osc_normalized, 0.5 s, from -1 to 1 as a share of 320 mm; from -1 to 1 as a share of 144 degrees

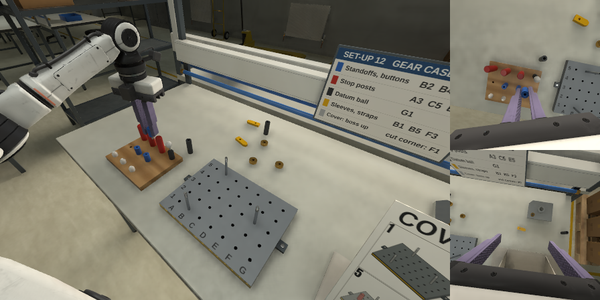R 438 -334 309, 28 -9 -95, -31 -95 0, 128. L 517 424 140, 1 1 -100, 3 -100 -1, 19. Base. Camera 148 31 500, 69 27 -67, 37 -93 0

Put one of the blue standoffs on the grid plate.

[0.000, 0.000, 0.000, 0.000, 0.000, 0.000, -1.00, -0.045, -0.443, -0.023, 0.000, 0.000, 0.000, 1.00, 0.000, 0.000, 0.000]
